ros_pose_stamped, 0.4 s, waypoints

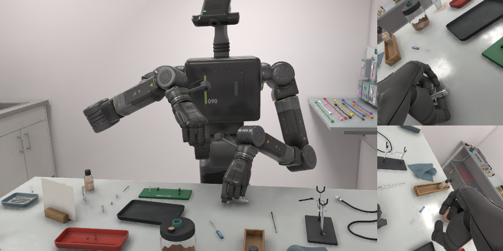R 468 -92 203, 5 3 -100, 86 50 6, 4, tips 17 33 107, 18 61 108, 6 44 74, -10 40 66, -21 39 59. L 365 -10 1, -7 -19 -98, -94 34 0, 14, tips 17 -26 106, 18 -66 107, 7 -43 69, -10 -42 60, -22 -41 54. Base. Camera 1378 -68 502, -97 -5 -24, -4 100 -4
right_pose: {position: {x: 0.4683, y: -0.0917, z: 0.2027}, orientation: {x: 0.497, y: 0.867, z: 0.026, w: 0.014}}
right_gripper: {position: 0.0045}
right_thumb: {thumb_x: 0.0174, thumb_y: 0.0328, thumb_z: 0.1067}
right_index: {index_x: 0.0183, index_y: 0.0610, index_z: 0.1078}
right_middle: {middle_x: 0.0062, middle_y: 0.0436, middle_z: 0.0738}
right_ring: {ring_x: -0.0098, ring_y: 0.0399, ring_z: 0.0658}
right_little: {little_x: -0.0211, little_y: 0.0387, little_z: 0.0592}
left_pose: {position: {x: 0.3654, y: -0.0096, z: 0.0006}, orientation: {x: 0.572, y: -0.814, z: 0.057, w: 0.081}}
left_gripper: {position: 0.0140}
left_thumb: {thumb_x: 0.0170, thumb_y: -0.0259, thumb_z: 0.1064}
left_index: {index_x: 0.0179, index_y: -0.0664, index_z: 0.1072}
left_middle: {middle_x: 0.0066, middle_y: -0.0433, middle_z: 0.0688}
left_ring: {ring_x: -0.0097, ring_y: -0.0420, ring_z: 0.0597}
left_little: {little_x: -0.0219, little_y: -0.0410, little_z: 0.0536}
base: {forward: 0.0000, left: 0.0000, turn_left: 0.000}

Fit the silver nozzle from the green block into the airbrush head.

right_pose: {position: {x: 0.4683, y: -0.0919, z: 0.2027}, orientation: {x: 0.497, y: 0.867, z: 0.026, w: 0.014}}
right_gripper: {position: 0.0040}
right_thumb: {thumb_x: 0.0174, thumb_y: 0.0329, thumb_z: 0.1067}
right_index: {index_x: 0.0183, index_y: 0.0609, index_z: 0.1077}
right_middle: {middle_x: 0.0062, middle_y: 0.0437, middle_z: 0.0737}
right_ring: {ring_x: -0.0098, ring_y: 0.0399, ring_z: 0.0659}
right_little: {little_x: -0.0218, little_y: 0.0393, little_z: 0.0593}
left_pose: {position: {x: 0.3652, y: -0.0100, z: 0.0488}, orientation: {x: 0.572, y: -0.814, z: 0.058, w: 0.081}}
left_gripper: {position: 0.0135}
left_thumb: {thumb_x: 0.0170, thumb_y: -0.0273, thumb_z: 0.1057}
left_index: {index_x: 0.0178, index_y: -0.0670, index_z: 0.1072}
left_middle: {middle_x: 0.0066, middle_y: -0.0440, middle_z: 0.0736}
left_ring: {ring_x: -0.0096, ring_y: -0.0403, ring_z: 0.0659}
left_little: {little_x: -0.0212, little_y: -0.0388, little_z: 0.0592}
